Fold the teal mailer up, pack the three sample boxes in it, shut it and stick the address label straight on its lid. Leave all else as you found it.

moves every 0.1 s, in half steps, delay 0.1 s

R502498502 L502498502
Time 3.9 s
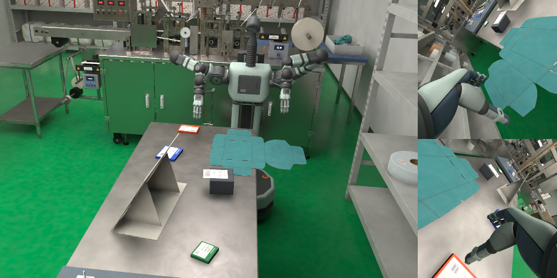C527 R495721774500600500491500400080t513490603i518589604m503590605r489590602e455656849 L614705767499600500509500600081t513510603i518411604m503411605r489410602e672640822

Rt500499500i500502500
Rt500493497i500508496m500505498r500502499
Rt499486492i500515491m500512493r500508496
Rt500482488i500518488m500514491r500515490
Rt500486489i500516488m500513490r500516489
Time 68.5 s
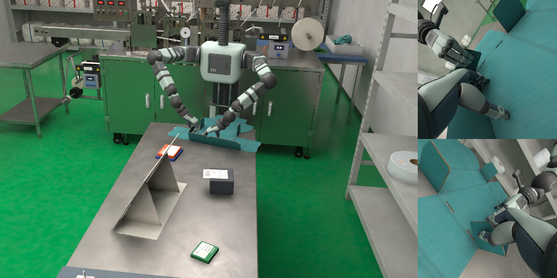C527 R486745768500600499598499480000t514534604i516545605m504543604r490541601e426647806 L515755756498600500597501475069t517505605i518423607m504423605r489416602e589663762

L504530501t496487501i499500500m500497500
L504528501t496491501i500498500m500496500
R492522498t499516494i500489496r501499500 Lt496494501i500496499m500495500
R494536499t499514494i501490496m500496498 L504528501t496496501i500495499
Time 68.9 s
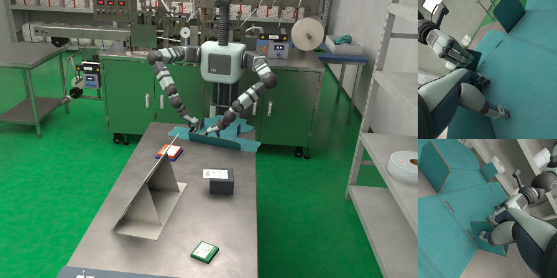C527 R486745768501600499598499480000t514534604i516545605m504542604r489540601e426647806 L515755756498600500597502475070t517505605i518424607m503420605r489416602e590662762

R492542498t498513495 Lt496496501i500495499m500497500
R492536498t497512495i500491496 Lt496496500
R493528494t495511496i498492497 Lt496496500i500498499
R491522494i498491497r499500500 Lt497497500
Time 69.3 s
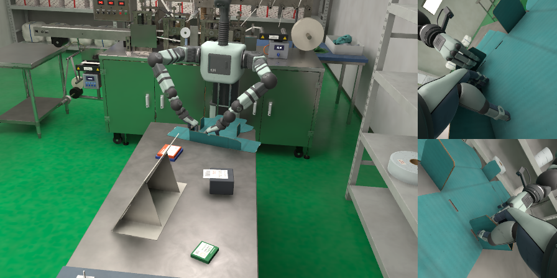C527 R486749768501600500598499480000t516534604i519545606m504543604r490540602e427650806 L515755756498600500597502474075t516507604i518419606m503419605r490416602e589663762

R491520494t494510496i499490496 L507528497i500498500
R491522494
R491524494r501499500
R493524494i498492497m500497499
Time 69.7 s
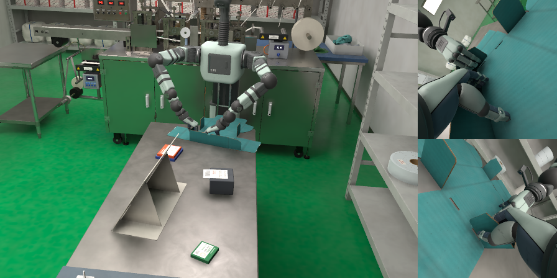C527 R486750768501600500598499480000t516534604i519545606m504542604r489540602e427651805 L515755756498600500597502474077t516508604i518416606m503420605r491416603e589663762

R493522494
R493522494
R493522496 Lt497497501
R493522496t496510496i500491496
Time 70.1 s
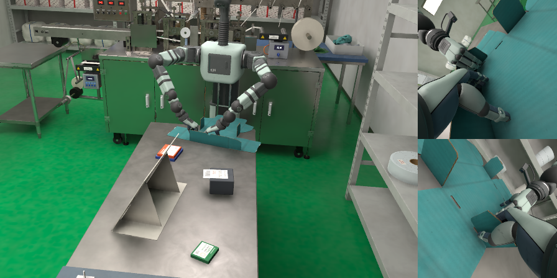C527 R486752768501600499598499480000t514534604i517545606m504543604r490540602e428652805 L515755756498600500597502474077t516508604i518416606m503419605r491416603e589663762

R495522497
hold
Rt496511496i499493497
hold
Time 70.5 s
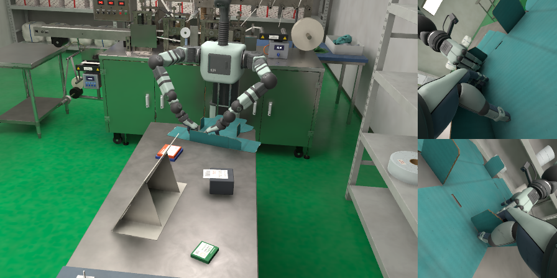C527 R485753768500600499598499480000t513533604i518544605m504542604r490540602e428653805 L515755756498600500597502474077t516508604i518416606m503419605r491417603e589663762

hold
R495516497 L511486498t497492501i500506500m500501500r499508500
R495520497 L513442499t498478502i500514500m500505500
R496522499t501513495m500498499 L506404499501498504500t500464499i499521500m500511500
R496524501 L508394502500496502500t502456492i499524498m500514499r499503499e542440505
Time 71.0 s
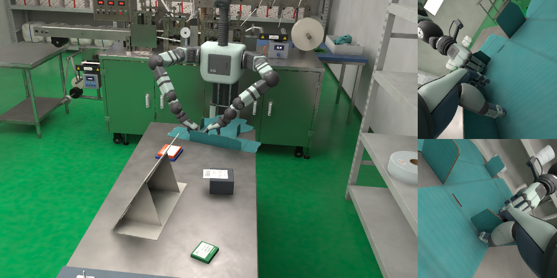C527 R485753767501600500598499480000t513533604i517544605m504542604r490540602e428653805 L516748756497600501597503474056t513494606i518427606m503422605r490423603e592659762

L517422496502482500500t503465487i500521495m500514498r499505500
L516464491502480500500t499510500i501500499m500510500r500511500
R495524503 Li501493501r500512500
R495526503
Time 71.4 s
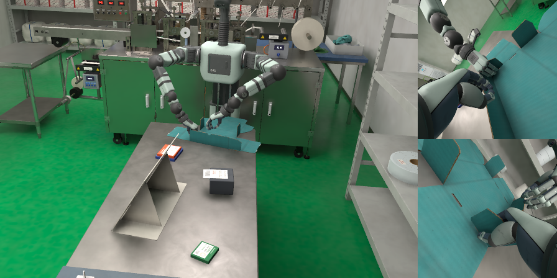C527 R485754767500600499598500480000t514533604i517544605m504542604r490540602e428653804 L519734755496600500599504484014t514467601i518444604m503438604r490432602e601650764

hold
L500500500
L508494494500488500500r500501500
L516486483500472498500
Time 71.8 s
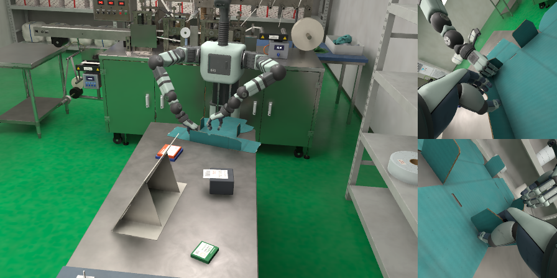C527 R485754767500600499598499480000t514533604i517544605m504542604r490540602e428653804 L519734755496600500599504485030t513482604i518439605m503439605r489438602e601650764

L524482477500462498500
L524480475498460498500
L531480472500456498500
L540482470500448498500
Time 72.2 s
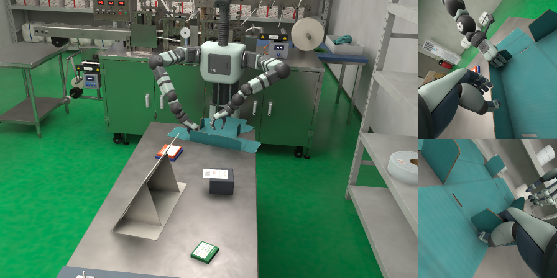C527 R485754767500600499598500480000t514533604i517544605m504542604r490540602e428653804 L524730750498600499599502512030t513482604i518439605m503439605r489439602e607648767

L549484466500442498500
L549488466500440498500e538500521
L549492464502440500500
L549496464502440500500
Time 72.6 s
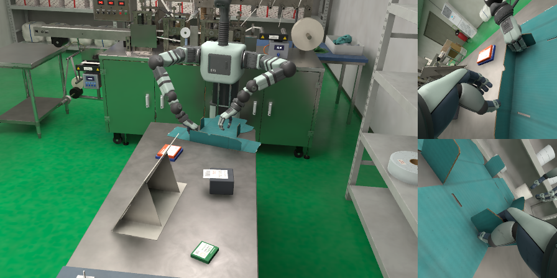C527 R485754767500600499598500480000t514533604i517544605m504542604r490540602e428653804 L534727744499600499585501552030t513482604i518439605m503439605r489439602e615647771

L549504466502442498500
L547514466500442498500
L540530470500440498500
L528544478502442498500e473520482
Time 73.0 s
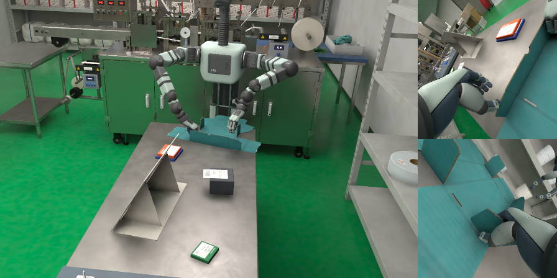C527 R485754767500600499598500480000t514533604i517544605m504542604r490540602e428653804 L545728737500600499556501583030t513482604i518439605m503439605r489439602e619647773

L515538487502458500500
L505518495500482500500
hold
hold
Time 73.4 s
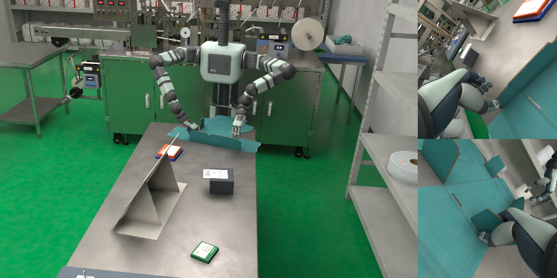C527 R485754767500600499598500480000t514533604i517544605m504542604r490540602e428653804 L548734735500600500534500594030t513482604i518439605m503439605r489439602e615650771

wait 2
L496500499
L496502499
hold
L498502500
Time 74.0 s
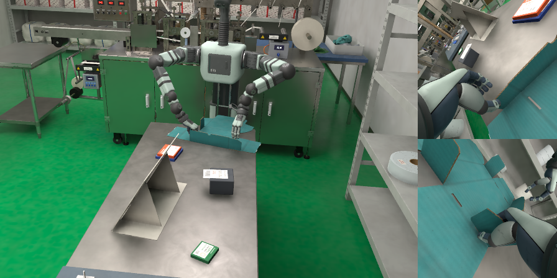C527 R485754767500600499598500480000t514533604i517544605m504542604r490540602e428653804 L548734735500600500534500594030t513482604i518439605m503439605r489439602e614650771

hold
hold
L501522496t500498500i500502500m500502500r500502500
L502542492t500496500i500504500m500505500r500505500
L501554494i500504500r500505500
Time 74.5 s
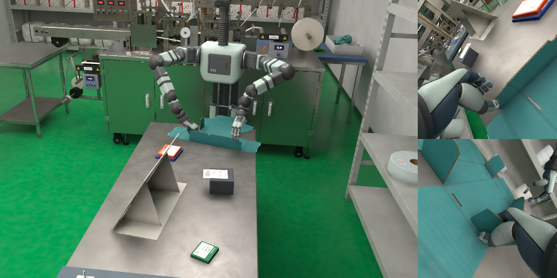C527 R485754767500600499598500480000t514533604i517544605m504542604r490540602e428653804 L548737734500600500534500594028t513481604i518440605m503440605r489440602e614651770

L500550498t500496500i500504500m500505500r500505500
L500532500t500497500i500504500m500505500r500505500
L498512500t500497500i500504500m500505500r500505500
Lt500497500i500504500m500505500r500505500
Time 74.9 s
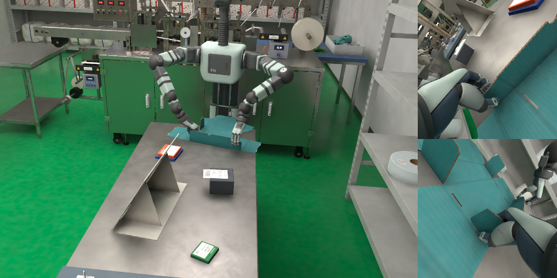C527 R485754767500600499598500480000t514533604i517544605m504542604r490540602e428653804 L548746734500600500534500594018t513477604i518446605m503446605r489446602e613656770

Lt500497500i500504500m500505500r500505500
Lt500496500i500505500m500505500r500505500
L500500500t500496500i500505500m500505500r500505500
Lt500496500i500505500m500505500r500505500
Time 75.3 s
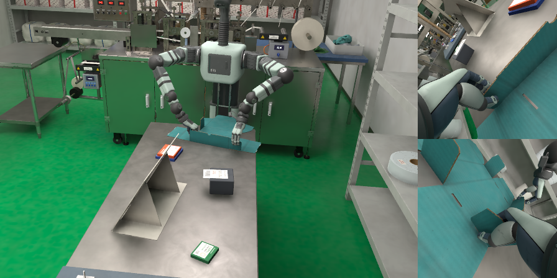C527 R485754767500600499598500480000t514533604i517544605m504542604r490540602e428653804 L548746734500600500534500594009t513473604i518451605m503453605r489452602e612656770

Lt500496500i500505500m500505500r500505500
Lt500496500i500505500
Lt500499500i500502500m500501500r500503500
Lt501487495i499506497m501503498r500504500
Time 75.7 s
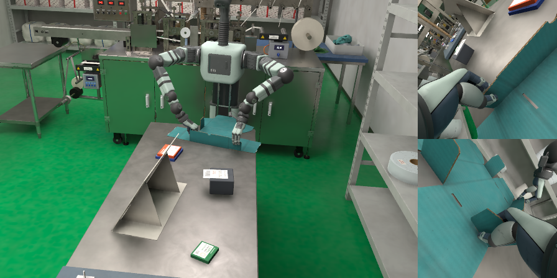C527 R485754767500600499598500480000t514533604i517544605m504542604r490540602e428653804 L548746734500600500534500594001t513470605i518456606m503457606r489457603e613656770

Lt503475488i499513493m501507496r501504498
Lt504468482i498516490m501509494r501507497
Li500516491
Li501517491m500509495r501505497
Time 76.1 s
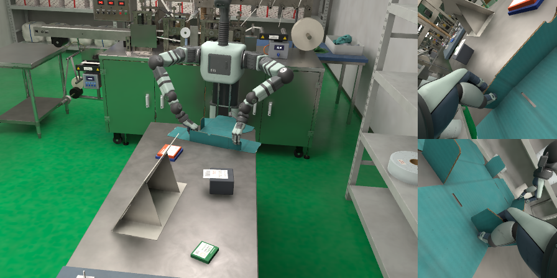C527 R486754767500600499598499480000t514533604i517544605m504542604r490540602e428653804 L548746734500600500535500594000t513468604i516458604m505458604r489459602e613656770

Lr502506497
L497500497500504500500
L494500492500522500500m498509495r501505498
L491498488500542500500
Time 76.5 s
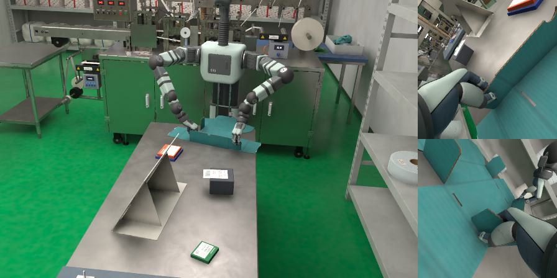C527 R486754767500600499598499480000t514533604i517544605m504542604r490540602e428653804 L548746733500600500537500593000t514468604i517458604m507459604r490460602e613656770

L489498487500552502500e514500509
L487498487500556502500e507502506
L484500488500554500500
L482498488498554500500
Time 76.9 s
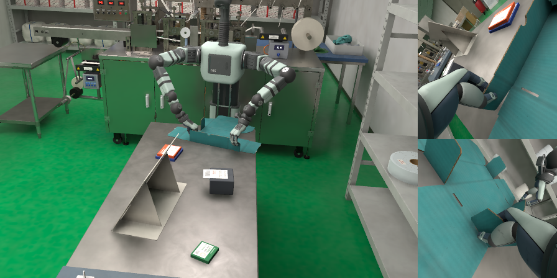C527 R486754767500600499598500479000t514533604i517544605m504542604r490540602e428653804 L547746730500600500569500572000t514467604i517457605m504459604r489462602e615655771

L481500492498556500500
L481500494500556500500
L478500497500556500500t502470483m500507496
L480500499500554500500
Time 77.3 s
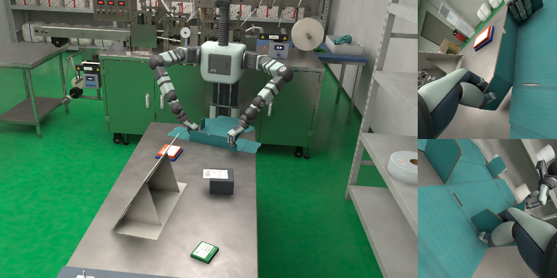C527 R486754767500600499598500479000t514533604i517544605m504542604r490540602e428653804 L544746728500600500592500540000t514467604i517457605m504459604r489462602e612654769

L477500501500554498500
L477502501500556498500m502506497r501504498
L479502503500556498500
L480502508500556498500
